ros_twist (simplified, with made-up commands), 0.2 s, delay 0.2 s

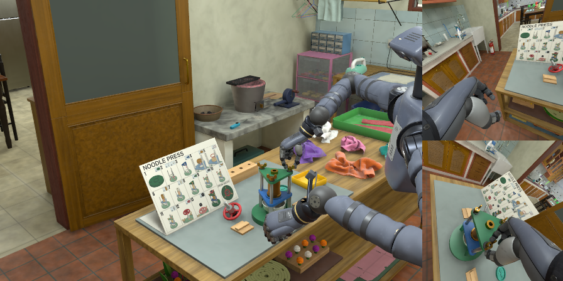R 455 -192 229, -1 0 -100, 98 20 -1, 9, tips 14 30 125, 15 64 126, 6 43 74, -10 40 66, -21 39 59. L 441 300 235, 7 -42 -91, -99 -17 0, 15, tips 15 -26 124, 15 -68 125, 7 -43 74, -10 -40 66, -22 -39 59. Base. Camera 317 1412 978, 25 -89 -37, -97 -26 -3

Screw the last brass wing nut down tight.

right_twist: {linear: {x: 0.000, y: 0.002, z: 0.000}, angular: {x: 0.03, y: -0.01, z: -2.07}}
right_gripper: {position: 0.007}
right_thumb: {thumb_x: 0.000, thumb_y: 0.000, thumb_z: 0.000}
right_index: {index_x: 0.000, index_y: -0.005, index_z: -0.003}
right_middle: {middle_x: 0.000, middle_y: 0.000, middle_z: 0.000}
right_ring: {ring_x: 0.000, ring_y: 0.000, ring_z: 0.000}
right_little: {little_x: 0.000, little_y: 0.000, little_z: 0.000}
left_twist: {linear: {x: 0.000, y: 0.000, z: 0.000}, angular: {x: 0.00, y: 0.00, z: 0.00}}
left_gripper: {position: 0.015}
left_thumb: {thumb_x: 0.000, thumb_y: 0.000, thumb_z: 0.000}
left_index: {index_x: 0.000, index_y: 0.000, index_z: 0.000}
left_middle: {middle_x: 0.000, middle_y: 0.000, middle_z: 0.000}
left_ring: {ring_x: 0.000, ring_y: 0.000, ring_z: 0.000}
left_little: {little_x: 0.000, little_y: 0.000, little_z: 0.000}
cmd_vel: {linear: {x: 0.000, y: 0.000}, angular: {z: 0.00}}
